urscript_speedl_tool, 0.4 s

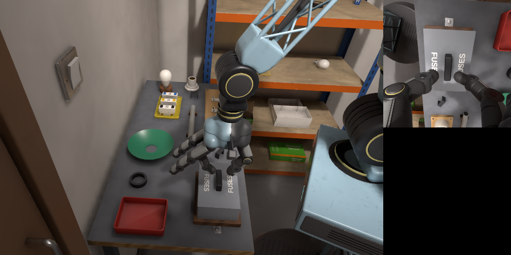R 97 544 511, -1 100 0, -100 -1 6, 27, tips 0 -28 176, 30 124 157, 0 23 177, -30 124 157. Camera 676, 2 62 78, 100 -3 0

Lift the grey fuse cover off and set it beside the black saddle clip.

speedl(in_tool([0.006, -0.003, 0.066, 0.00, 0.00, 0.00]), a=5)
rq_move(221)
set_thumb([0.000, 0.005, 0.002])
set_index([0.000, 0.005, -0.002])
set_middle([0.000, 0.005, 0.005])
set_ring([0.000, 0.005, -0.002])
